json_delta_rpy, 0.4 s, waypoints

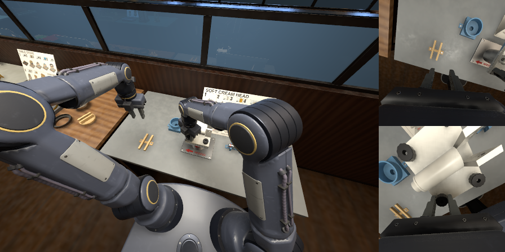R 395 127 169, 0 0 -100, -47 -88 0, 28. L 373 382 282, 0 0 -100, 23 -97 0, 36. Base. Camera 44 23 743, 58 17 -79, 28 -96 0

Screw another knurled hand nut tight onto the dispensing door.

{"right": {"position": {"x": 0.3, "y": -0.2, "z": 0.4}, "rotation": {"roll": -0.2, "pitch": -0.1, "yaw": -55.0}, "grip": 0.14}, "left": {"position": {"x": 0.1, "y": -0.1, "z": -0.1}}, "base": {"forward": 0.1, "left": 0.2, "turn_left": 0.0}}
